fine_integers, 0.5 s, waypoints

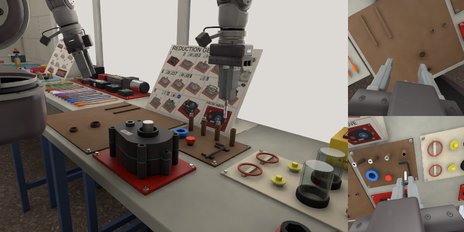R 529 -261 1039, 1 -1 -100, 1 -100 1, 11. L 375 192 1052, 24 -17 -95, -59 -80 -1, 57. Base. Camera 13 -607 1168, 66 69 -30, 73 -69 3
52930,-26101,103911,31293,163,158,1140,37465,19204,105208,28685,-9453,4412,5668,0,0,0

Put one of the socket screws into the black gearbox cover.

33794,-24475,105322,31309,163,3,37,37440,19209,105227,28686,-9452,4435,5668,11,10,2
